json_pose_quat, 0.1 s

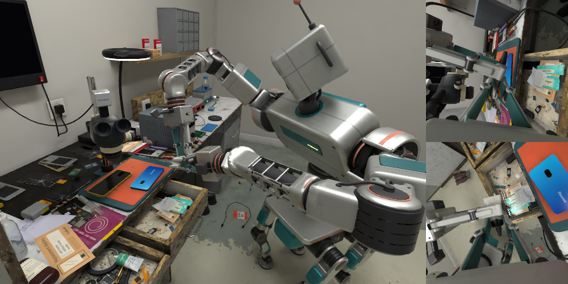R 668 -106 241, -3 36 -93, 45 -83 -34, 33. L 694 -87 230, 46 -82 -34, -17 30 -94, 15. Camera 894 608 654, -39 -82 -43, -91 41 3
{"right": {"position": [0.668, -0.106, 0.241], "rotation": [0.182, -0.955, -0.232, -0.027], "gripper": 0.033}, "left": {"position": [0.694, -0.087, 0.230], "rotation": [0.146, -0.206, 0.793, -0.554], "gripper": 0.015}}

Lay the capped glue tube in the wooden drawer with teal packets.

{"right": {"rotation": [0.183, -0.955, -0.232, -0.027], "gripper": 0.030}, "left": {"gripper": 0.044}}
